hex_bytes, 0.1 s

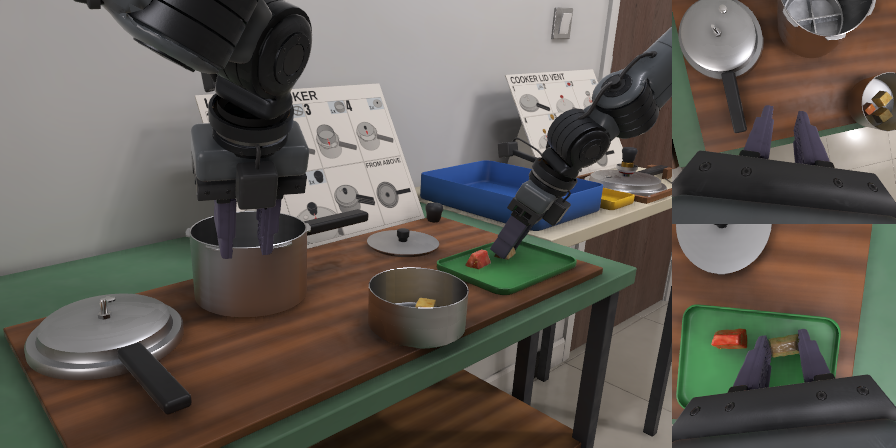R 285 337 932, -36 90 26, 58 0 81, 36. L -88 197 556, -13 91 41, 95 0 30, 28. Base. Camera 1172, 0 31 95, 100 -1 0

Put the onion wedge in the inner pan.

8237F67CA800800800A32800800800800800800B2F800800800
